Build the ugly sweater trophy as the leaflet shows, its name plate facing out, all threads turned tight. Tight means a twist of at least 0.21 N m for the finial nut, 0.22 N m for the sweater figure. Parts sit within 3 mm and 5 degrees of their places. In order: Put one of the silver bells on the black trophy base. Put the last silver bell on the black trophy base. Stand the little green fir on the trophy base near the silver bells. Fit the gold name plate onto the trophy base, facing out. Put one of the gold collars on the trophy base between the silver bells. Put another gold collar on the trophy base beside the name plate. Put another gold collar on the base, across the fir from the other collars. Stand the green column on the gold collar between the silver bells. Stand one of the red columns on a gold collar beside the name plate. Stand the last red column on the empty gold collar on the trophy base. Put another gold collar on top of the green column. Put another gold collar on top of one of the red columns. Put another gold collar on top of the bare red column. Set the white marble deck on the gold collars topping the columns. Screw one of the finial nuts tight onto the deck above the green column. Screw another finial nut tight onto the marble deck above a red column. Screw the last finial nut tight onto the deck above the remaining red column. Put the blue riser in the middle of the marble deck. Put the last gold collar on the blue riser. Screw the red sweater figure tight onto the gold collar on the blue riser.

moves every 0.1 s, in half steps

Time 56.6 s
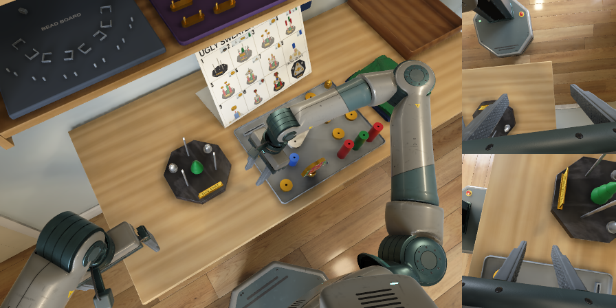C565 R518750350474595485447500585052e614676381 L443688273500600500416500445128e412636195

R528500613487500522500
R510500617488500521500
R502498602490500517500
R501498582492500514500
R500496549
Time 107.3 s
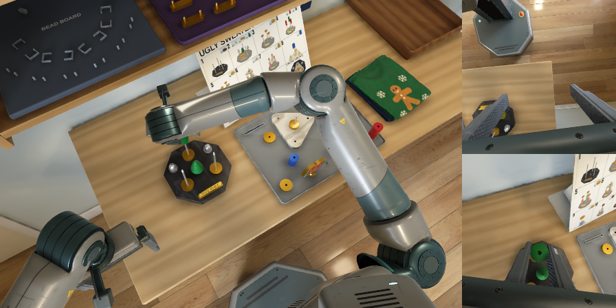C565 R463716372498589546600500503031e548649357 L443688273500600500416500445128e412636195

R503572500
R502580501
R503582500
R503580500
R503568500
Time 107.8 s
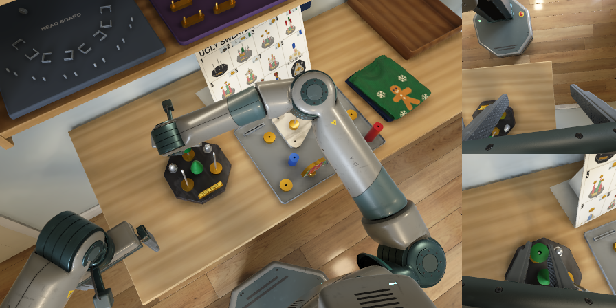C565 R463731372498589546600500503031e546658360 L443688273500600500416500445128e412636195

R503554500
R501538498
R503526500
R503514500
R503506500
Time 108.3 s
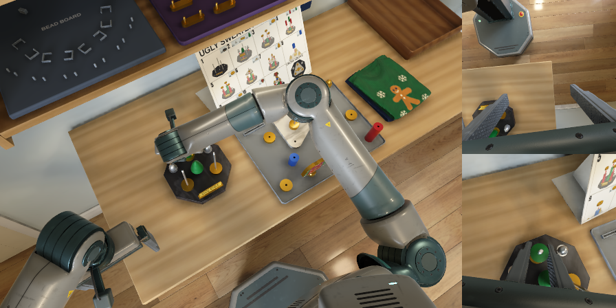C565 R463741372498589546600500503031e545663361 L443688273500600500416500445128e412636195

hold
hold
R501500498500500500511
hold
hold
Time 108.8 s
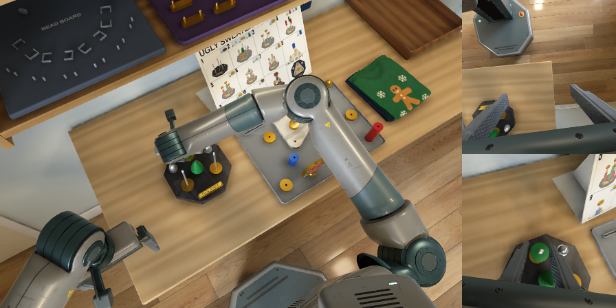C565 R462742372499589546600500503042e544663361 L443688273500600500416500445128e412636195

hold
R502488511499498502500
R503470531497496500500
R514456554492494501500
R536452567486488500500
R569462566483484500500
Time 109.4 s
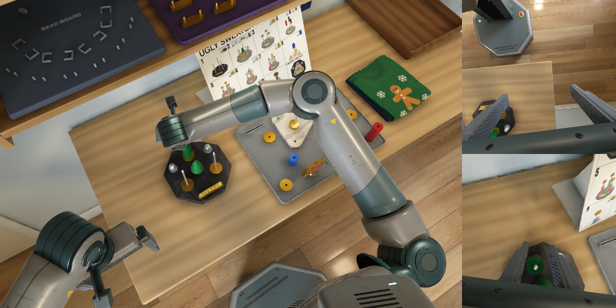C565 R464736379497591542600500506042e550662364 L443688273500600500416500445128e412636196

R600480553481482499500e614494554
R619494540481482499500
R628502534481482496500
R630504531481482496500
R631506529482482495500
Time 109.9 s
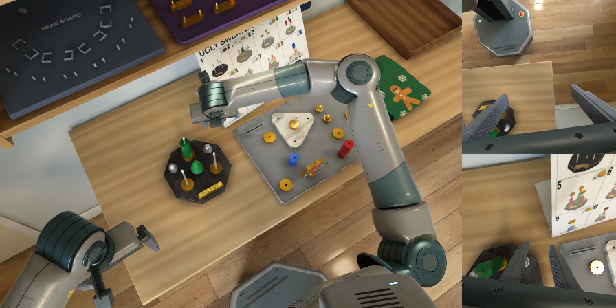C565 R487734389493595529598501520042e577662375 L443688273500600500416500445128e412636195

R631506529482482495500
R631504529482482495500
R632504527480482493500e620518511
R634504521480482493500
R635504510481482492500
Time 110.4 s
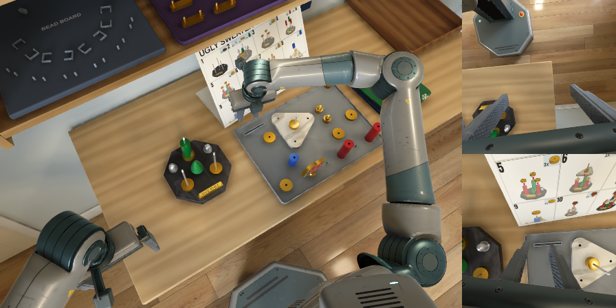C565 R515736395494599515594501533042e604666379 L443688273500600500416500445128e412636195

R637502496481482492500
R636502481481482492500
R633502467481482492500
R630504457483482490500
R631504450483482490500e596512475
